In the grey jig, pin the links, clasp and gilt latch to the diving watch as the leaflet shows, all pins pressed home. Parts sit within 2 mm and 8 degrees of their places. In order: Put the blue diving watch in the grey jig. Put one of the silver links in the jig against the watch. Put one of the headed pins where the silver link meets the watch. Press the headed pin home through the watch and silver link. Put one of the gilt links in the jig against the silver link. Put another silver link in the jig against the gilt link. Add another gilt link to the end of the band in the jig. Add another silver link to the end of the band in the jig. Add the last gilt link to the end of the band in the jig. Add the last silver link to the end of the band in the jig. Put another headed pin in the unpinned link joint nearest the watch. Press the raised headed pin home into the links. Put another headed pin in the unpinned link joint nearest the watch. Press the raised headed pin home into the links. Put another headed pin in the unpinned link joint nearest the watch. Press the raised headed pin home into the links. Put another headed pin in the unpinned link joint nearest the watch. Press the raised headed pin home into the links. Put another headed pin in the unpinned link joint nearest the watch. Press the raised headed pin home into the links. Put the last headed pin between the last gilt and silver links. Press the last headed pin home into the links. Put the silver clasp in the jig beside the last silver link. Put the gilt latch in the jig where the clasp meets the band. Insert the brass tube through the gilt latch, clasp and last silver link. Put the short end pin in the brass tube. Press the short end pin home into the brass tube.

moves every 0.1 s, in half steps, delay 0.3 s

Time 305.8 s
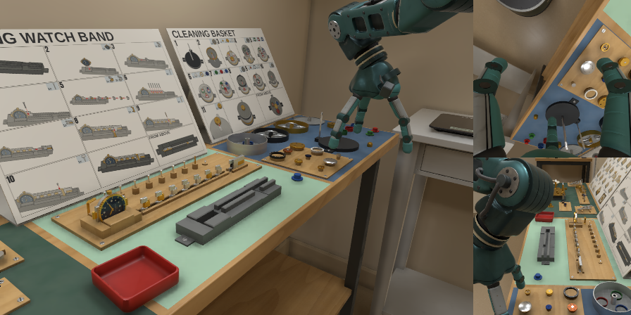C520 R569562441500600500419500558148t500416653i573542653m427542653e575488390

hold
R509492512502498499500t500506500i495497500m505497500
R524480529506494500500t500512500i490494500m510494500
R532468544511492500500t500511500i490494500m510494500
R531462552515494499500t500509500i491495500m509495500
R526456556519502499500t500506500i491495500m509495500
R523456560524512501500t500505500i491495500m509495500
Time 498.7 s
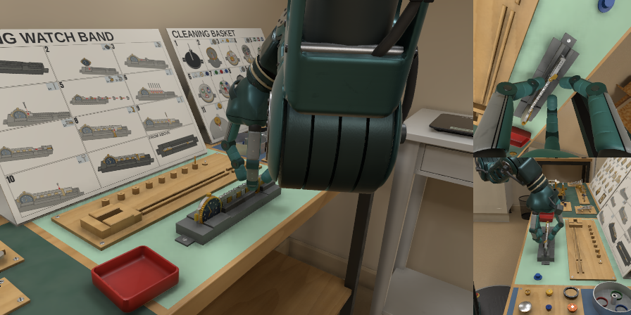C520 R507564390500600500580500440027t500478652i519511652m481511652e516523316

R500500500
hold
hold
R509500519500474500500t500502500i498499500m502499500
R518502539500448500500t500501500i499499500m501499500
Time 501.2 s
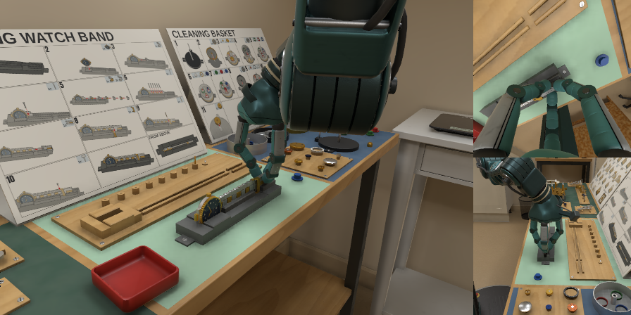C520 R512567401500600500599500483008t500489653i510506652m488507653e520517333

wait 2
Rt500501499m501499499
R502500501t500499500m501500500
Ri501501500m499501500
R500500500t500498500i502501500m498501500
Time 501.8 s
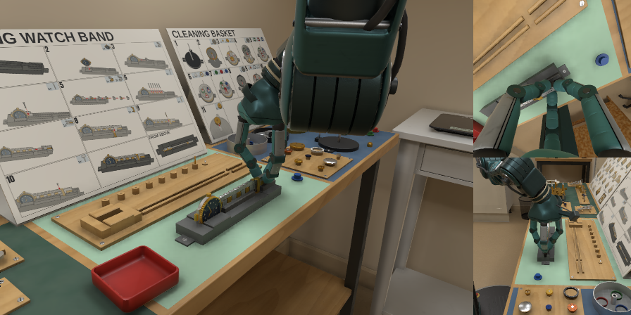C520 R512567401500600500599500483008t500489653i510506652m489507653e520517333

Rt500498500i503502500m498501500
Rt500497500i503502500m497502500
Rt500496500i503502501
Rm498501499
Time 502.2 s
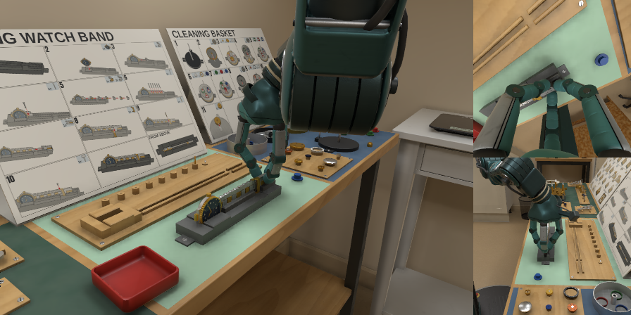C520 R513567401500600500599500483011t500487653i511506652m487507653e520517333

Ri502501500
hold
hold
hold
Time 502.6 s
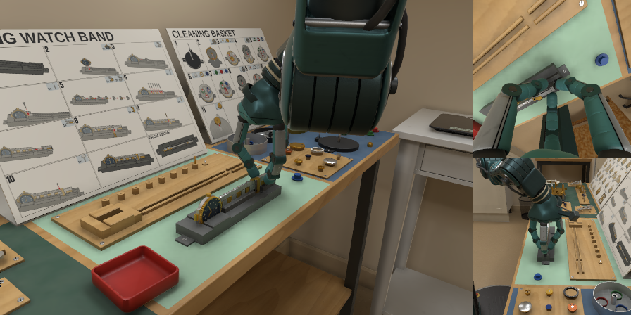C520 R513567401500600500599500483018t500483653i514508653m485509653e520517333

R501500498500526500500t500498499i503501500m498501500
R503500497501552498500t500495499i505503500m496502500
R505500493501562498500t500495500
R504500491502558501500
R495500482502538501500
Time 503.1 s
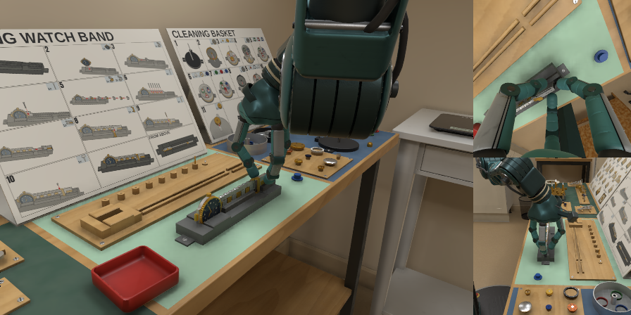C520 R513567401500600500594500465023t500480652i517510652m483510652e519519330

R484500476
R480502471
R482502472
R488502482
